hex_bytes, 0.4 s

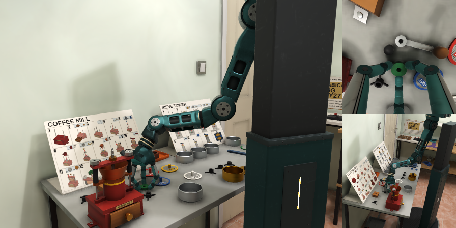R -113 464 990, 0 100 0, 79 0 62, 34, tips 0 -25 152, 22 13 152, -22 12 152. Base. Camera 481, 0 18 98, 100 2 0

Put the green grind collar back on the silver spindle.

7E47C95AE8068017E4DED800800800800800800800800800800800800
